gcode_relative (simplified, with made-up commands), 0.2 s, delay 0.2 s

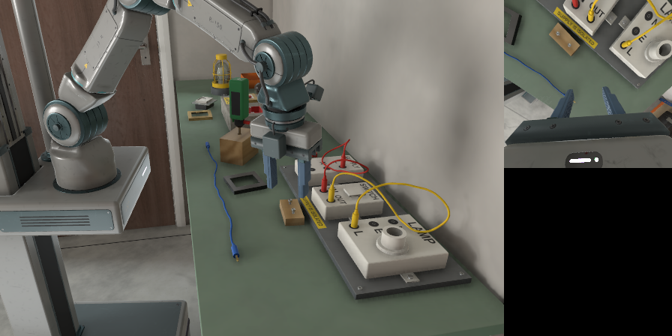R 538 -315 143, 7 9 -99, 80 -59 1, 53. Base. Camera 463 -960 482, 2 90 -43, 100 -2 -1

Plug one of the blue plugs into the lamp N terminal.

G91 G1 X-12.0 Y0.0 Z-7.6 A-4.5 B2.0 C6.2 S57.8
